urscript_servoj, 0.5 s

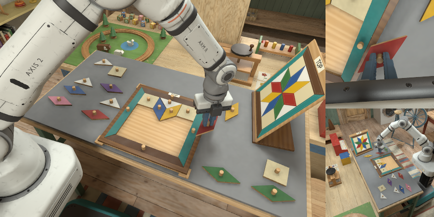R joints 50 45 96 0 39 -77, 430 -437 88, 0 -1 -100, 46 -89 1, 12. Torso joints 542. Camera -98 -437 680, 66 21 -72, 30 -95 1
servoj([0.8679, 0.7801, 1.6767, -0.0048, 0.6789, -1.3413])
rq_move(227)
set_torso([0.542])

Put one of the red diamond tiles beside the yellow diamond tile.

servoj([0.7010, 0.7037, 1.9073, -0.0029, 0.5258, -0.4376])
rq_move(239)
